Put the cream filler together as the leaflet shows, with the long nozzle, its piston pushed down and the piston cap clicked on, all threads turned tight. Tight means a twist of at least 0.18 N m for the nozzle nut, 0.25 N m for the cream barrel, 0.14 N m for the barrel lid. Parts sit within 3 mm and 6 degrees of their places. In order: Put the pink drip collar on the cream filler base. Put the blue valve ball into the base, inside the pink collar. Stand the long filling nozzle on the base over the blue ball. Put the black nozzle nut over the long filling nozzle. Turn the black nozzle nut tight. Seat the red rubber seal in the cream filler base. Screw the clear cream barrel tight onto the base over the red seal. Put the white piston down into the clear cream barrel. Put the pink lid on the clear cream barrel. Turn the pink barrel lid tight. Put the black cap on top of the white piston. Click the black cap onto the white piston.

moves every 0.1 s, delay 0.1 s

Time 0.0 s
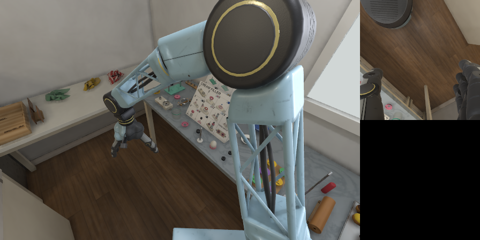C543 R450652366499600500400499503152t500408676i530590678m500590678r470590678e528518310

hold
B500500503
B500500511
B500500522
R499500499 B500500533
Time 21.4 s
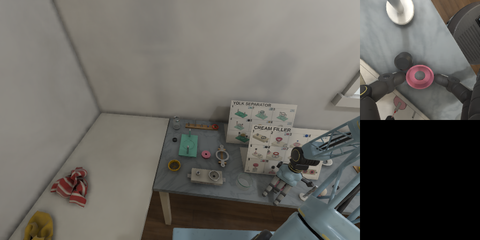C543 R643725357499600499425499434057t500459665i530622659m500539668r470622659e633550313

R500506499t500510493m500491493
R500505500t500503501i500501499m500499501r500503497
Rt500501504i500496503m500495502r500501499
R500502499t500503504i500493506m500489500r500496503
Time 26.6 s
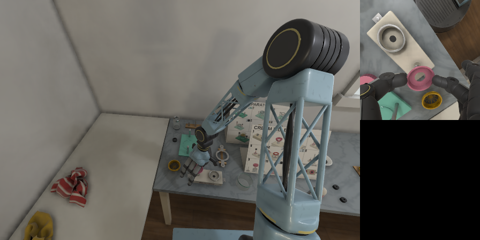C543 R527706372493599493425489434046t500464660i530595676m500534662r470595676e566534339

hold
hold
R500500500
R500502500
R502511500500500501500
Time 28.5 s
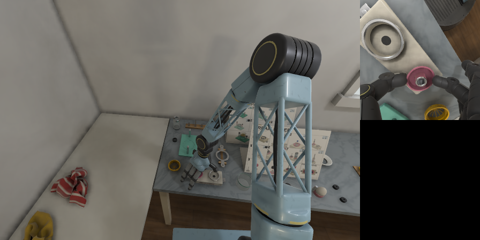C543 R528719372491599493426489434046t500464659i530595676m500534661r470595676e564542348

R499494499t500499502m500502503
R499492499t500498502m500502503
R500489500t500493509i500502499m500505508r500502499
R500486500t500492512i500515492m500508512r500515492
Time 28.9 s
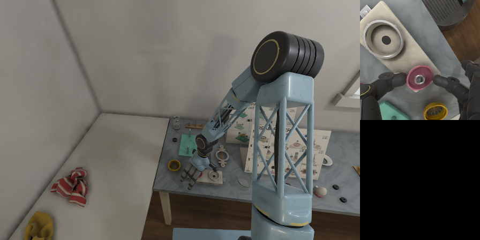C543 R527716372491599494426489434051t500462662i530595676m500536664r470595676e565540345

R500484500t500492513i500517491m500505511r500517491
R500483500t500495508i500516490m500506508r500516490e501488487
R501489500i500515489r500515489e500492491
R501496500i500513490r500513490e501498497
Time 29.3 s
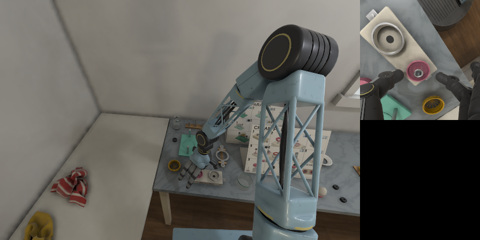C543 R527710372491599494426489434070t500452676i530612667m500545677r470612667e565536341

Ri500509494r500509493e501501500
Rt500500499i500505496r500506496
Ri500502498
R500499500t500502496i500502498m500496495
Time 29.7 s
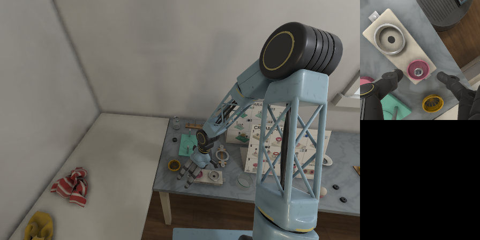C543 R528709372491599494426489434072t500452676i530623658m500547678r470624658e566536340

R500498501t500505491m500493489
R502496504t500508486m500491485
R507494509t500510485m500491487
R514493516t500510489m500491492
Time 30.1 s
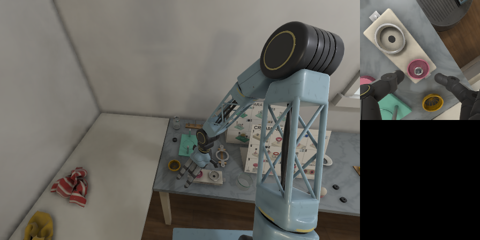C543 R528708373491599494426489434055t500459666i530625656m500537666r470625657e568535340

R521494525501499500500m500490496
R527496534t500504498m500490499
R530499540501499500500t500503500m500494500
R531501544501499500500t500503501m500495500
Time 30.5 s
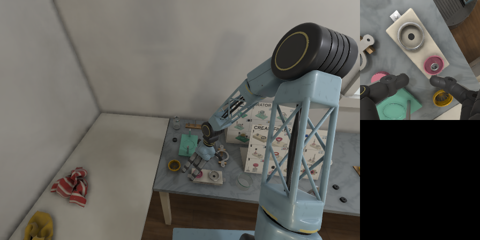C543 R538706385491599494426490433035t500468656i530625656m500526660r470625657e577538341

R529501546501499500500t500505502m500495500
R526501547502499500500t500506501
R524501548
R521502550502499499500t500504500
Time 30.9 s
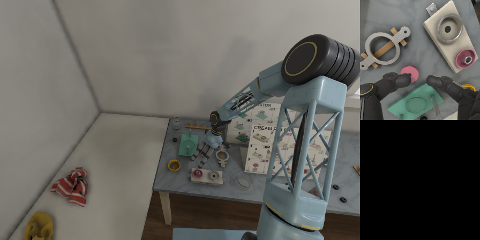C543 R549706404491599496428490432025t500473658i530625656m500521660r470624657e586546346

R517501552t500503500
R514501552502499500500t500499499i500500501m500499499
R511501552502499500500t500501499i500497503m500496498r500498502
R508502553502499500500t500502500i500499501m500501500r500500499
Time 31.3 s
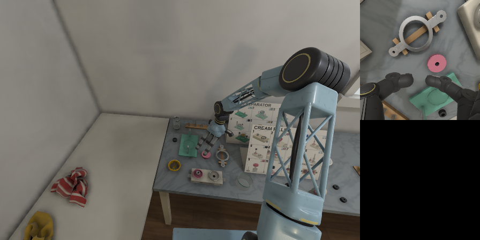C543 R557707426491600497429491431022t500475658i530626656m500520660r470624657e590557353

R504502554502499500500t500502499m500498499r500499500
R501501554502499500500t500502500i500503497m500502501r500501499
R498501554503498499500r500505496
R495501553r500505496
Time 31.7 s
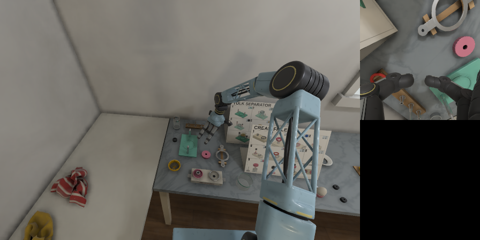C543 R559707446491600498430492429019t500476657i530622659m500519659r470620661e590567360

R493502551502499500500
R493502545
R494501535502499500500
R495500523
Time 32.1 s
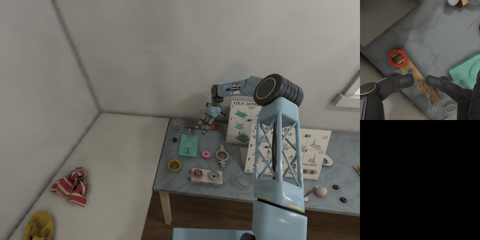C543 R557708467491600499431493428020t500477658i530622659m500520660r470624658e585582370

R497500513
R499500506
hold
hold
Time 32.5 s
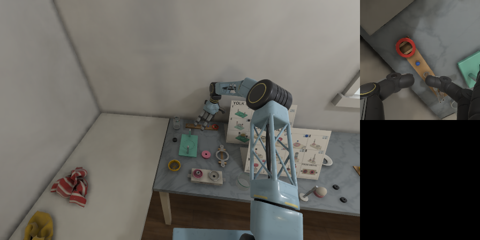C543 R555708474491600500432494427020t500477658i530622659m500520660r470623658e582588373

hold
hold
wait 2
R501500500
hold
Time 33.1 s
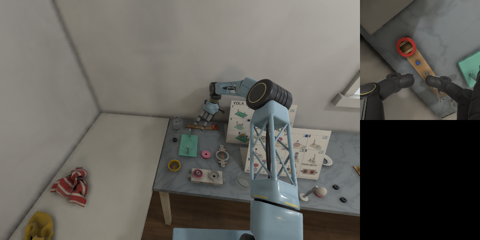C543 R555708475491600501431494427020t500477658i530622659m500520660r470623658e582588373

R502500500
hold
hold
R501514498
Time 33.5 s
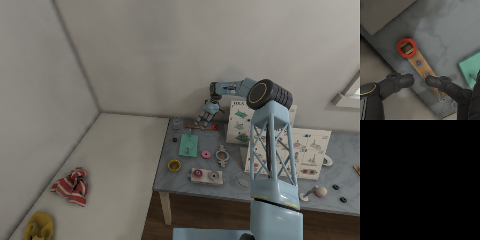C543 R556708475491600501431494427020t500477658i530622659m500520660r470623658e582588373

R503528497
R502532498
R501525499
R500516499
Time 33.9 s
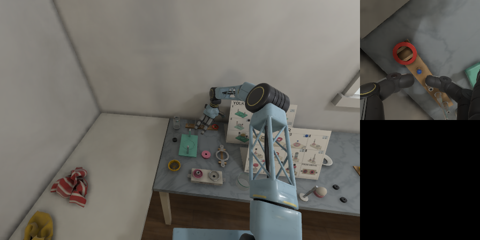C543 R557719474491600500431494427020t500477658i530622659m500520660r470623658e582594374

R500512499
R500507500
R500503500
hold
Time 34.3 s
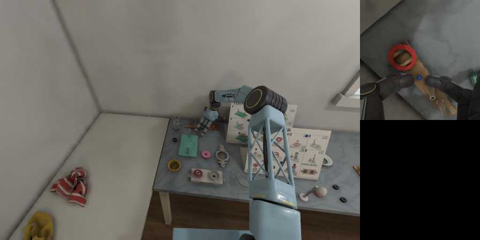C543 R557723474491600501431494427020t500477658i530622659m500520660r470623658e582596375

R500500500
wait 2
Rt500504500i500502498m500497500
Rt500505500m500495500
Rt500505500
Rt500504500i500503497m500495500
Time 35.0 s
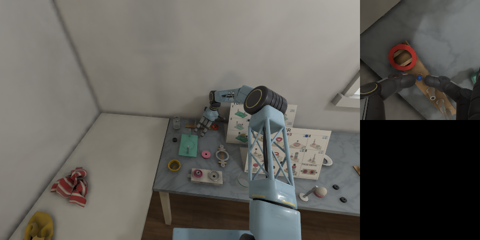C543 R557723474491600501431494427012t500481658i530621660m500516660r470623658e582596375

R500500500t500503500m500495500
Rt500503500m500495500
Rt500504500m500495500
Rt500504500m500498500
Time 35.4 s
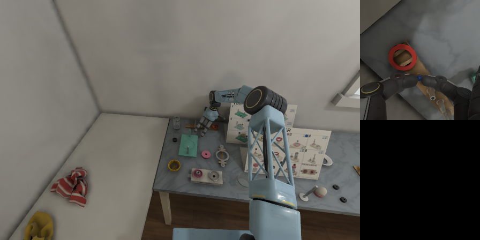C543 R557723474491600501431494427005t500484658i530621661m500512660r470623658e582596375

Rt500500499m500498499
Rt500501498i500502498m500495497r500499500
Ri500497502m500494496r500495504
Rt500503498i500495504m500494497r500493506
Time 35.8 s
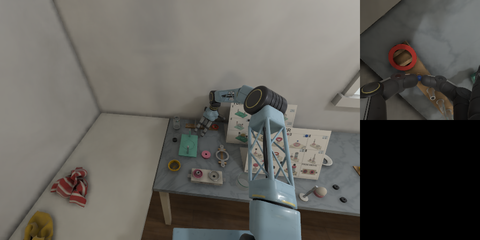C543 R557723474491600501431494427004t500484658i530618662m500511660r470619662e582596375

Ri500495504r500494504
R501498500i500498502r500496503
R501497500i500499501
R500495500r500494504
